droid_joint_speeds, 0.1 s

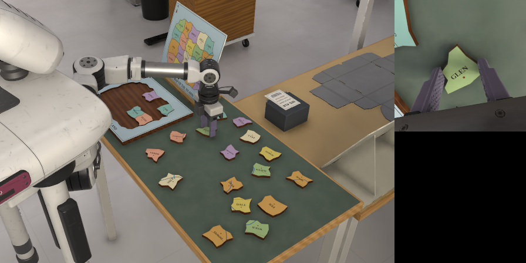R joints -49 99 94 97 82 86 -26, 770 6 20, 0 0 -100, -36 -93 0, 47. Torso joints 575. Base. Camera -172 -760 973, 59 51 -62, 65 -76 -1

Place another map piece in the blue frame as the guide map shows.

[-0.06, 0.10, -0.11, 0.00, -0.11, 0.10, 0.05, 0.66, 0.000, 0.000, 0.000, 0.00]
